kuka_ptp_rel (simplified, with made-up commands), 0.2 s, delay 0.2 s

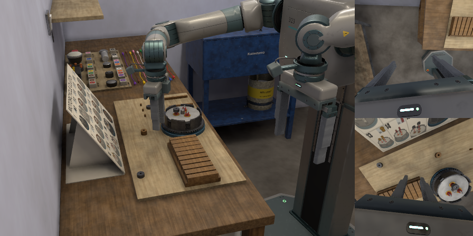R joints 76 28 -77 98 -101 98 107, 613 -118 924, -1 0 -100, -64 -77 1, 43. L joints -26 121 27 124 112 -73 45, 455 392 1080, 0 0 -100, 0 -100 0, 128. Torso joints 717. Base. Camera 1021 976 1552, -36 -81 -46, -91 41 -2

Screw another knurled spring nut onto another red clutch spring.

R: PTP_REL {A1 0.98, A2 -3.48, A3 -0.78, A4 -5.73, A5 -0.05, A6 -0.77, A7 -10.23}
